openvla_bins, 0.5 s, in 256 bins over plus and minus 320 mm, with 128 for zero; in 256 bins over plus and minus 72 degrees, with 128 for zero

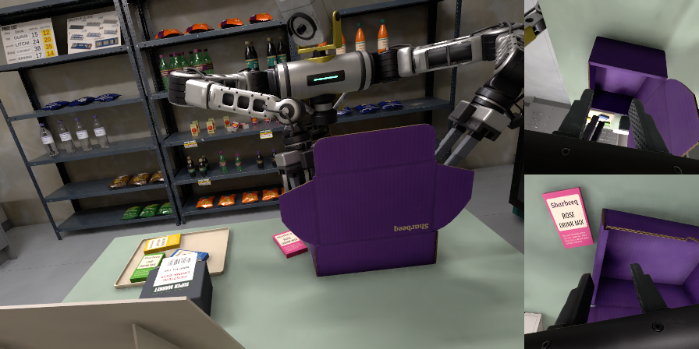R 115 57 734, 25 96 11, 91 -27 32, 45. L 399 -35 681, -46 81 36, -6 38 -92, 44. Base. Camera 457, -15 -92 -35

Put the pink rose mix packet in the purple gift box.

101 135 143 129 134 131 165 128 128 128 128 128 128 103 128 128 128
